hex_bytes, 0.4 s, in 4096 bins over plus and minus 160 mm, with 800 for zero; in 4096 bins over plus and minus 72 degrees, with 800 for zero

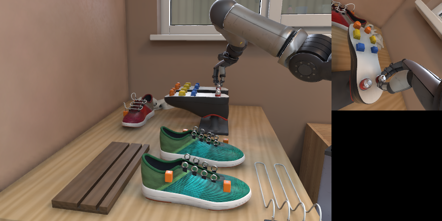R 238 211 1211, 0 100 -1, -43 1 90, 16, tips 13 26 105, 20 54 106, 5 53 106, -8 34 55. Base. Camera 382, 0 27 96, 100 0 0

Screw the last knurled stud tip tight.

7F67FF8087FC7FC7F1FFF8048367EE8027D67F88007D37F9800800800800800800
